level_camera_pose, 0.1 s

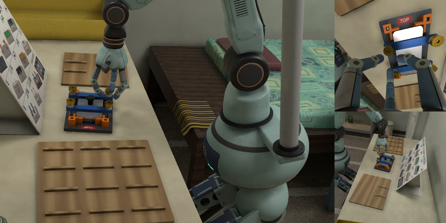R -93 744 1476, -1 100 0, -79 -1 61, 32, tips 0 -24 146, 21 12 146, -21 12 147. Base. Camera 837, 5 47 88, 99 -11 0
R477686619499600500421499561032t500500500i500500500m500500500 B500500500

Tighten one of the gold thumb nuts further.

R477686623500600501402500519032
